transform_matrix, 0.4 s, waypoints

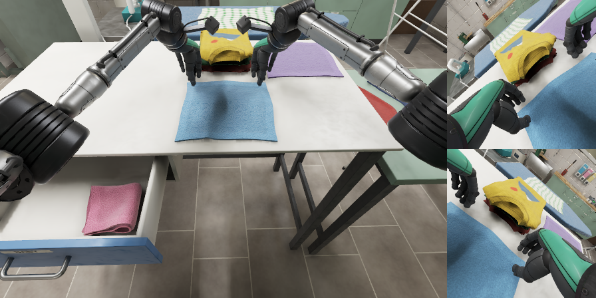R 728 -106 929, -5 6 -100, 99 14 -4, 32, tips 15 23 124, 21 70 125, 4 70 125, -12 71 122, -28 73 109. L 728 86 929, -5 -6 -100, -99 14 4, 31, tips 15 -24 124, 21 -70 125, 4 -70 125, -13 -71 121, -27 -72 109. Base. Head 0 42. Camera 141 0 1284, 65 0 -76, 0 -100 0
right matrix: -0.134 0.990 -0.048 0.728 0.988 0.137 0.065 -0.106 0.071 -0.038 -0.997 0.929; gripper: 0.032; thumb: 0.015 0.023 0.124; index: 0.021 0.070 0.125; middle: 0.004 0.070 0.125; ring: -0.012 0.071 0.122; little: -0.028 0.073 0.109
left matrix: -0.136 -0.990 -0.049 0.728 -0.989 0.139 -0.061 0.086 0.067 0.040 -0.997 0.929; gripper: 0.031; thumb: 0.015 -0.024 0.124; index: 0.021 -0.070 0.125; middle: 0.004 -0.070 0.125; ring: -0.013 -0.071 0.121; little: -0.027 -0.072 0.109
base: 0.000 0.000 0.000
head: -0.002 0.734

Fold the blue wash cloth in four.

right matrix: -0.133 0.990 -0.040 0.729 0.988 0.135 0.068 -0.106 0.073 -0.030 -0.997 0.918; gripper: 0.031; thumb: 0.015 0.024 0.124
left matrix: -0.136 -0.990 -0.044 0.731 -0.988 0.139 -0.070 0.084 0.075 0.034 -0.997 0.917; middle: 0.004 -0.069 0.125
base: 0.000 0.000 0.001
